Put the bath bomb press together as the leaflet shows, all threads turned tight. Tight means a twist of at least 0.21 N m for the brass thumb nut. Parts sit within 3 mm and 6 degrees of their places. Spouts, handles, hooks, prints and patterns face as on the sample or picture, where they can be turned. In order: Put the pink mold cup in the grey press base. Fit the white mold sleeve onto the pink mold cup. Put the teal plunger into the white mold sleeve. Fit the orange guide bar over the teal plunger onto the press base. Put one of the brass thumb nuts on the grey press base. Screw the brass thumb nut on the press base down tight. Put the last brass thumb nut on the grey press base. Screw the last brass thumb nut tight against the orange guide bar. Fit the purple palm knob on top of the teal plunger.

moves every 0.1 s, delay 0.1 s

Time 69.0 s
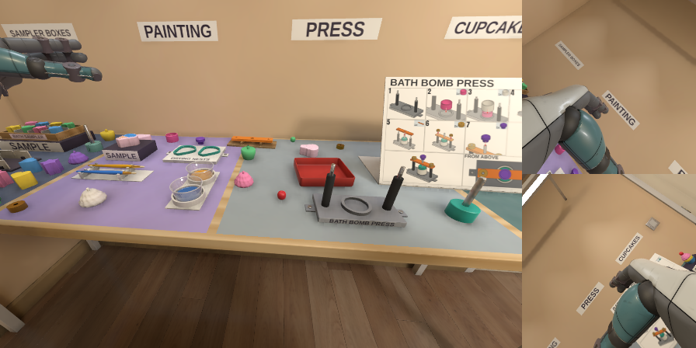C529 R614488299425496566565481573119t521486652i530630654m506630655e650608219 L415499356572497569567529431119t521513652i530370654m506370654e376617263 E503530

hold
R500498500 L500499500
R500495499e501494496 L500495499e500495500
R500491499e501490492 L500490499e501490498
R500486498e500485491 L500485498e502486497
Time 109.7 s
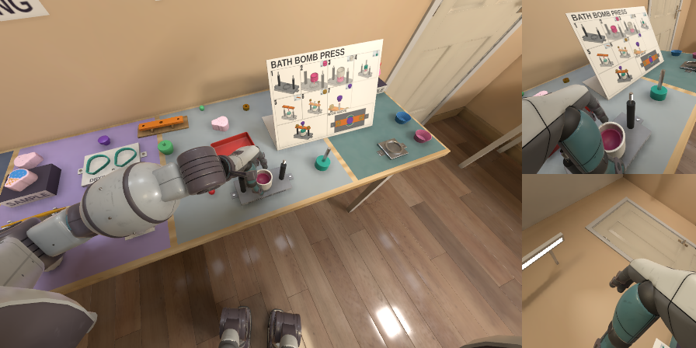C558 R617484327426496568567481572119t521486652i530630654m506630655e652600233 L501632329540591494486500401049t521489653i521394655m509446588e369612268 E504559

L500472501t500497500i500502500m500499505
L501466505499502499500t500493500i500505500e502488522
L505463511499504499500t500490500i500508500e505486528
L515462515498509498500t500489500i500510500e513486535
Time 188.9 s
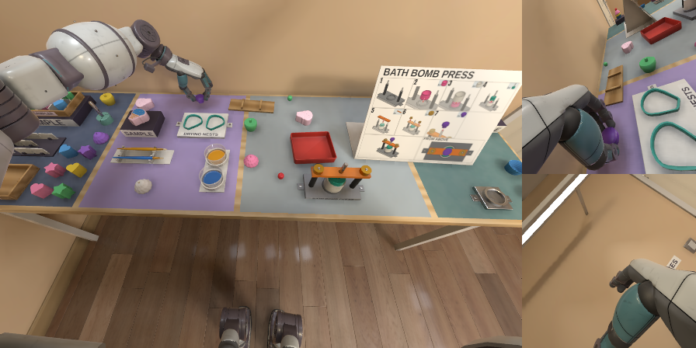C558 R617484327426496568567481572119t521486652i530630654m506630655e652600233 L434631425500600500405500469028t522464653i533416654m508416654e377556316 E504559

L524462481500506500500
L530465474499507500500t502472490e490483495
L535467471500508500500e491483496
L537470469500508499500e492485496
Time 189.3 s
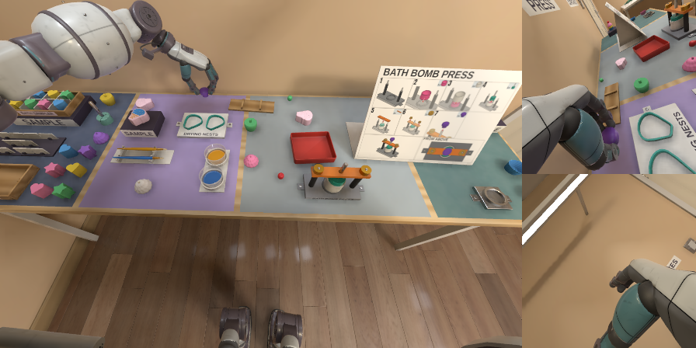C558 R617484327426496568567481572119t521486652i530630654m506630655e652600233 L446616416499600501403500478028t522464652i533416654m508415654e372549314 E504559

L539474468499507499500e495488498
L539477467499507500500e498490500
L541479467499507500500e500491501
L541480466499507499500e502492502
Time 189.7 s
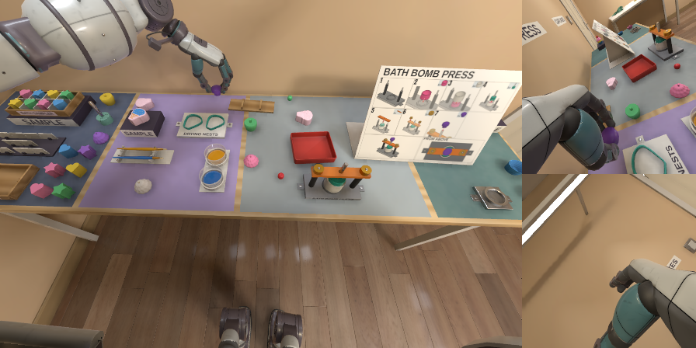C558 R617483327426496568567481572119t521486652i530630654m506630655e652600233 L463606403499600501401500488028t522464652i533416654m508415654e371544313 E504559

L542481466499507499500e504493504
L542482466499507500500e506493505
L542486465499507500500e508494507
L542484466500507499500e510493508
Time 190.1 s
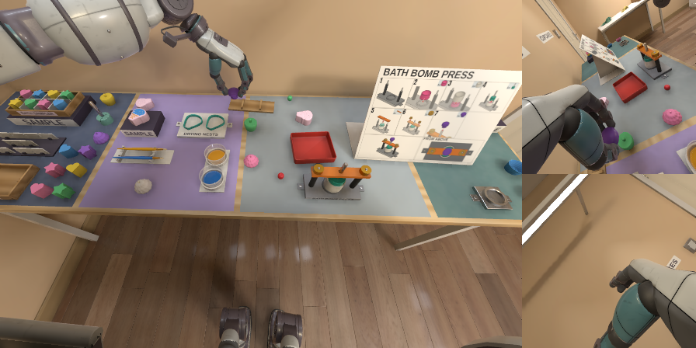C558 R617484327426496568567481572119t521486652i530630654m506630655e652600233 L481598389500600501400500498028t522464652i533416654m508415654e373541315 E504559

L543486465499507499500e511494509
L543486466499507500500e514494511
L543489465499507500500e516495512
L543489465500507500500e519494513
